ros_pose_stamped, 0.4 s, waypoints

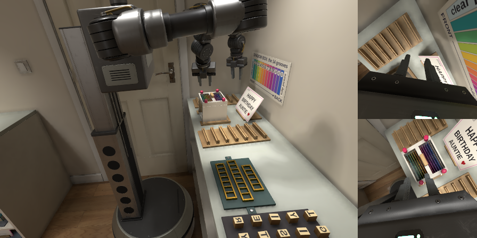R 390 83 235, 14 47 -87, 96 -27 1, 38. L 621 272 197, 12 11 -99, 71 -71 1, 38. Base. Camera 235 -813 515, 0 88 -47, 100 -4 -8
right_pose: {position: {x: 0.3905, y: 0.0832, z: 0.2346}, orientation: {x: -0.772, y: -0.585, z: -0.202, w: 0.148}}
right_gripper: {position: 0.0376}
left_pose: {position: {x: 0.6213, y: 0.2720, z: 0.1970}, orientation: {x: -0.921, y: -0.382, z: -0.076, w: 0.029}}
left_gripper: {position: 0.0378}
base: {forward: 0.0000, left: 0.0000, turn_left: 0.000}

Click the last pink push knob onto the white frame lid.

finished: true
